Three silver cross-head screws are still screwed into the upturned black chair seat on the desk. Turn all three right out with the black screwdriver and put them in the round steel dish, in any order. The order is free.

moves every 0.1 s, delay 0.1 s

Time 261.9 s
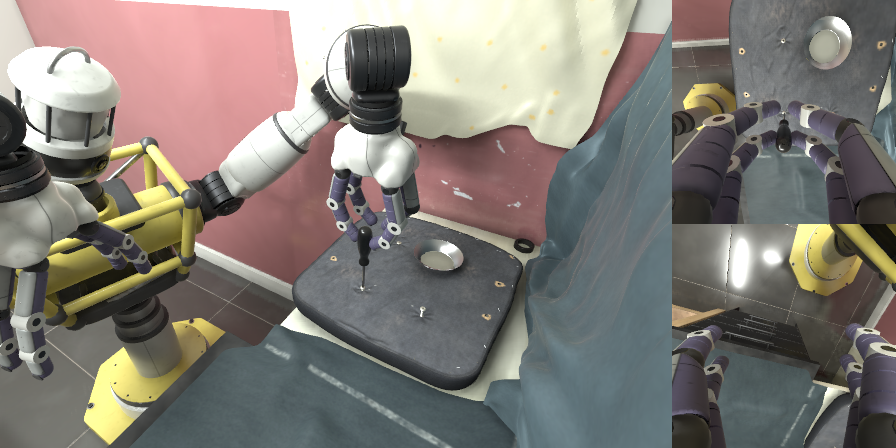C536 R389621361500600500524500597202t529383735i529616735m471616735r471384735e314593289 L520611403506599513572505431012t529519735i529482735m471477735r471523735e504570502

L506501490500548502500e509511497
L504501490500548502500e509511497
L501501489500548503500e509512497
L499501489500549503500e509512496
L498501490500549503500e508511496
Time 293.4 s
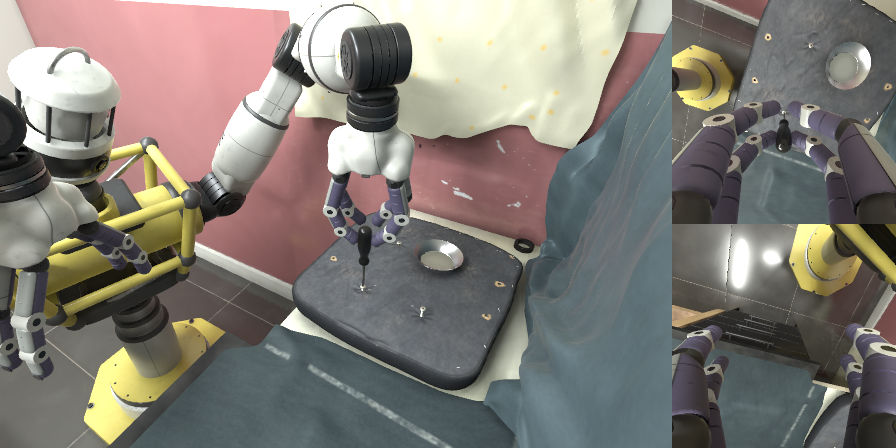C536 R389621361500600500524500597202t529383735i529616735m471616735r471384735e314593289 L516610405501599514600499498012t529519735i529482735m471477735r471523735e476546503

L491504498501453497500e500500498
L491504496501454497500e501501498
L492505495501455498500e501502498
L494505493500454498500e502502498
L495505492500455498500e502502499
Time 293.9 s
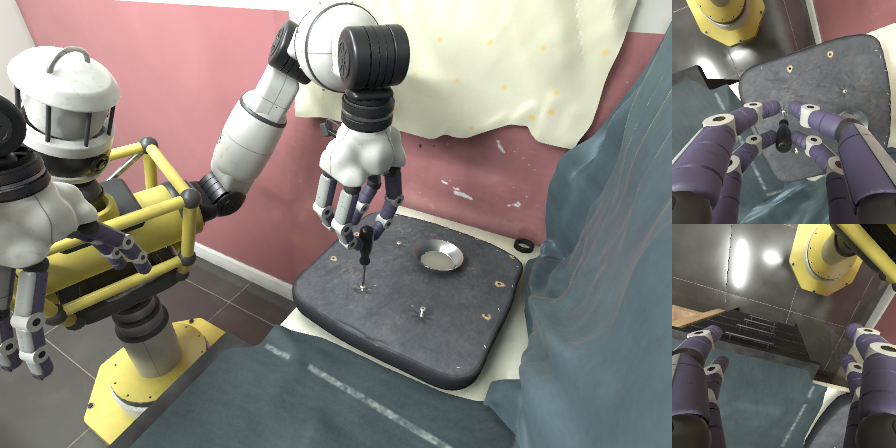C536 R389622361500600500524500597202t529383735i529616735m471616735r471384735e314593289 L511610403496599512572495569012t529519735i529482735m471477735r471523735e475545503

L496505492500457498500e508505500
L497505493501464499500e517511501
L500504495500476500500e518512501
Le512508501
hold
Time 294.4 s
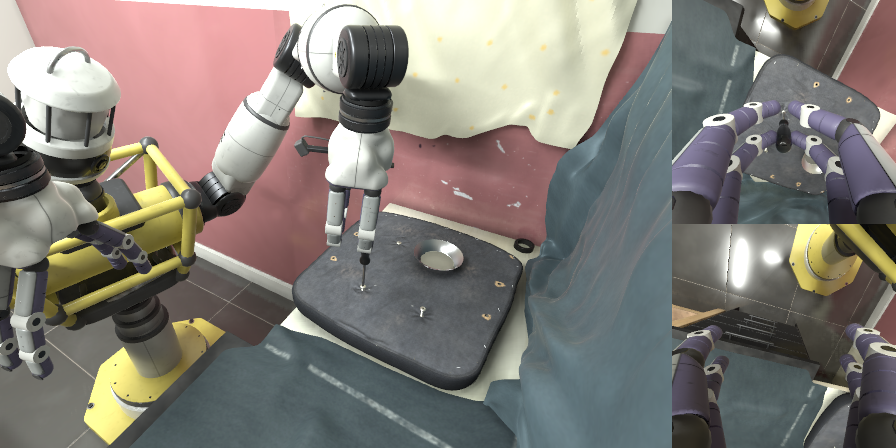C536 R389622361500600500524500597202t529383735i529616735m471616735r471384735e314593289 L509610399494600507510494599012t529519735i529482735m471477735r471523735e480548504

hold
L500504500501499501500
hold
hold
hold
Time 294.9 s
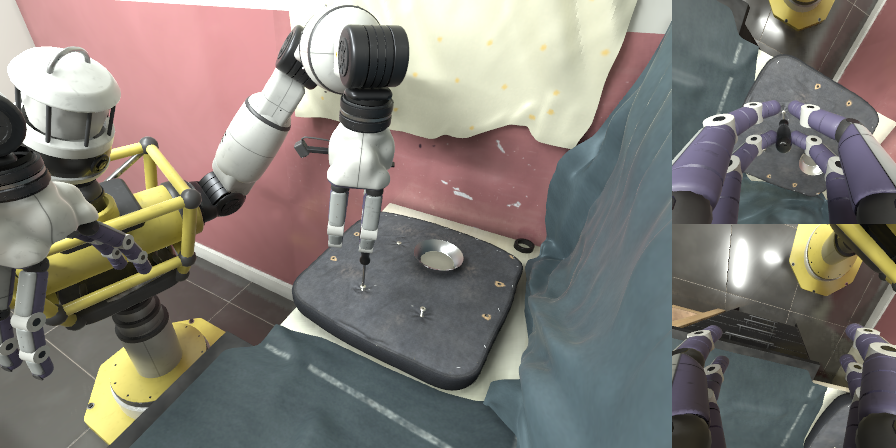C536 R389622361500600500524500597202t529383735i529616735m471616735r471384735e314593289 L509610399494600507510493599012t529519735i529482735m471477735r471523735e480548504

L501502503501511502500e522516501
L502500505501524503500e537529501
L506500509501537504500e534529499
L505499510501547504500
L507499509502550504500
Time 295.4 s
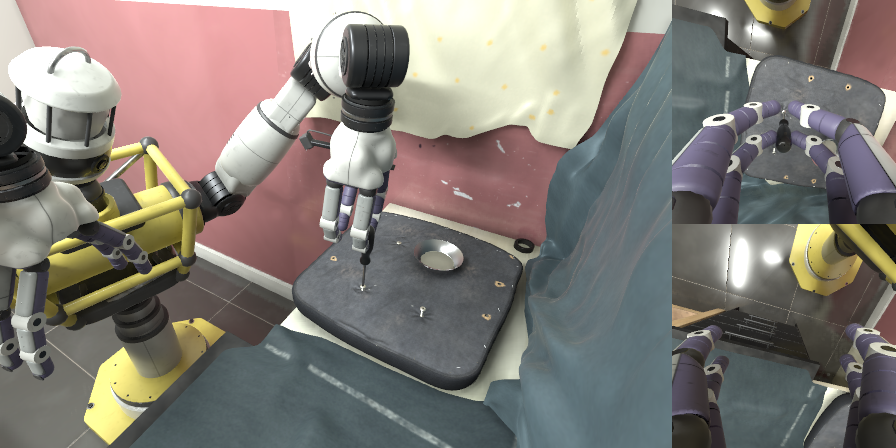C536 R390622361500600500524500597202t529383735i529616735m471616735r471384735e314593289 L509610401494599509542494591012t529519735i529482735m471477735r471523735e491557504

L509500507502549503500
L510501505502548503500
L510501504502546503500e511512495
L510500502502544503500e505505496
L510500499501545502500e502502497
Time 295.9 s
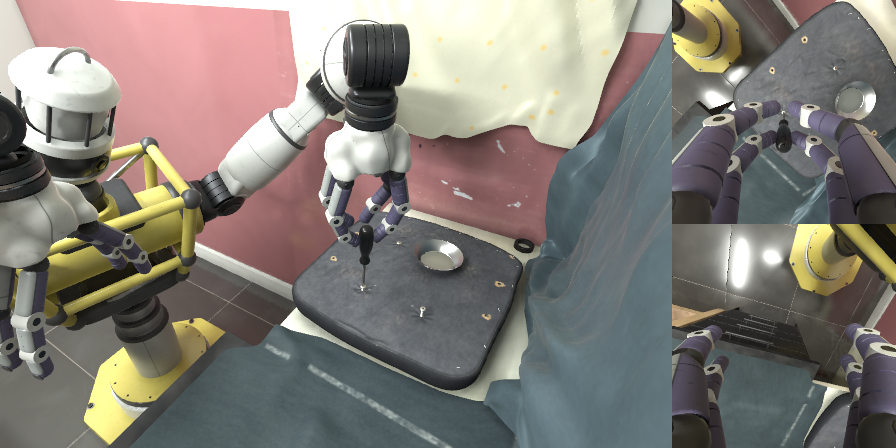C536 R390621361500600500524500597202t529383735i529616735m471616735r471384735e314593289 L514610405499599514598498520012t529519735i529482735m471477735r471523735e500566503

L510501498501543502500e501502498
L510501497501545502500e503504498
L510501495501546502500e505506498
L508501493500547502500e507508498
L507501491500548502500e508510497
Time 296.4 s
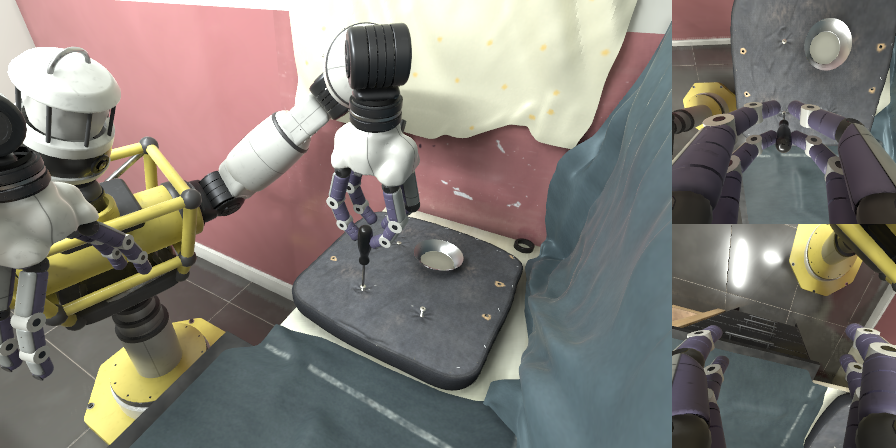C536 R389621361500600500524500597202t529383735i529616735m471616735r471384735e314593289 L520610403506599513573504432012t529519735i529482735m471477735r471523735e503569502

L506501490500548502500e509511496
L503501490501548502500e509511496
L501501489500549502500e509511496
L499501489500548503500e509512497
L498501490500548503500e509512496
